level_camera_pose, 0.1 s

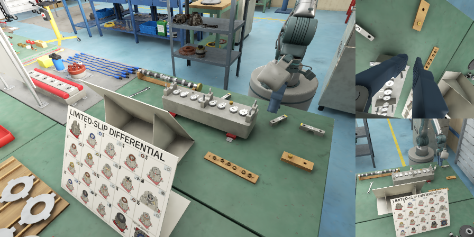R 300 455 570, -17 96 -24, -52 -29 -80, 18. Base. Camera 633, -4 64 77, 100 7 0
R575614392483596476448471420018 B500500500

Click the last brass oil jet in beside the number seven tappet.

R583616381484596476448471420018
